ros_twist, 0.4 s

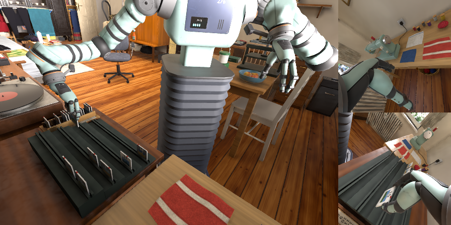R 261 -507 873, -7 -7 -100, 73 68 -9, 31, tips 13 9 104, 13 67 105, 5 38 52. L 389 113 1060, 0 0 -100, -100 0 0, 81, tips 13 10 103, 18 -89 104, 3 -90 105. Base. Camera 807 -256 1217, -84 15 -52, 13 99 7

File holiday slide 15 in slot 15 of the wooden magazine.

right_twist: {linear: {x: -0.135, y: -0.164, z: 0.010}, angular: {x: -0.07, y: 0.08, z: 0.00}}
right_gripper: {position: 0.016}
right_thumb: {thumb_x: 0.000, thumb_y: 0.000, thumb_z: 0.000}
right_index: {index_x: 0.000, index_y: 0.000, index_z: 0.000}
right_middle: {middle_x: 0.000, middle_y: 0.000, middle_z: 0.000}
left_twist: {linear: {x: 0.000, y: -0.001, z: 0.000}, angular: {x: 0.00, y: 0.00, z: 0.00}}
left_gripper: {position: 0.081}
left_thumb: {thumb_x: 0.000, thumb_y: 0.000, thumb_z: 0.000}
left_index: {index_x: 0.000, index_y: 0.000, index_z: 0.000}
left_middle: {middle_x: 0.000, middle_y: 0.000, middle_z: 0.000}
cmd_vel: {linear: {x: 0.000, y: 0.000}, angular: {z: 0.000}}
